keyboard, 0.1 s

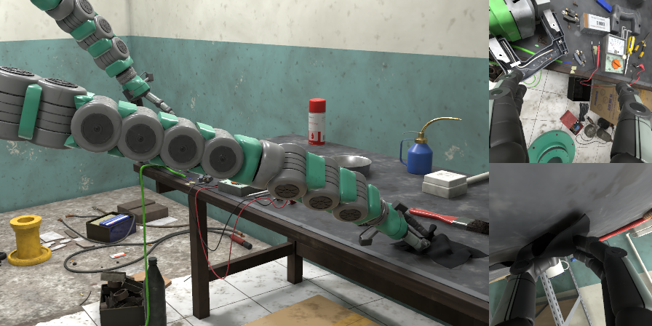R 388 511 1278, 75 54 38, -22 -33 92, 8, tips 0 -15 145, 12 11 147, -12 11 147. L -270 337 1837, 52 85 8, 66 -34 -67, 126, tips 0 76 145, 12 -74 147, -12 -74 147. Camera 530, 0 25 97, 100 1 0

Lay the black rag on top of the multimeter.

R> x8 thumb 0 2 0 index 0 -2 0 middle 0 -1 0 L> x1
